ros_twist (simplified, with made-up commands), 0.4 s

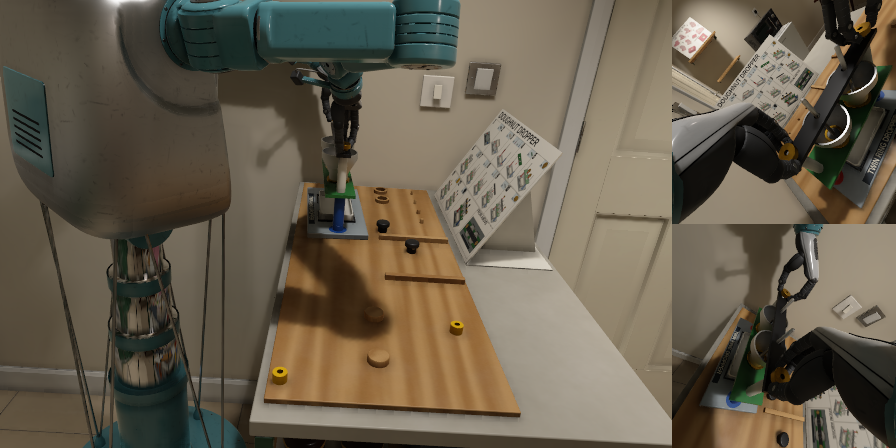R 389 -194 228, 0 0 -100, 91 42 0, 21, tips 15 28 124, 21 64 125, 4 65 125. L 562 -17 227, 1 0 -100, -39 92 -1, 22, tips 15 -26 124, 21 -63 125, 3 -62 125. Base. Camera -442 -932 532, 68 61 -41, 69 -72 7

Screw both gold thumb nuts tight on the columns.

right_twist: {linear: {x: -0.003, y: 0.003, z: 0.002}, angular: {x: 0.01, y: -0.02, z: -0.28}}
right_gripper: {position: 0.006}
right_thumb: {thumb_x: 0.000, thumb_y: 0.000, thumb_z: 0.000}
right_index: {index_x: 0.000, index_y: 0.000, index_z: 0.000}
right_middle: {middle_x: 0.000, middle_y: 0.000, middle_z: 0.000}
left_twist: {linear: {x: -0.001, y: 0.001, z: 0.001}, angular: {x: -0.01, y: 0.01, z: -0.23}}
left_gripper: {position: 0.007}
left_thumb: {thumb_x: 0.000, thumb_y: 0.000, thumb_z: 0.000}
left_index: {index_x: 0.000, index_y: 0.000, index_z: 0.000}
left_middle: {middle_x: 0.000, middle_y: 0.000, middle_z: 0.000}
cmd_vel: {linear: {x: 0.000, y: 0.000}, angular: {z: 0.000}}
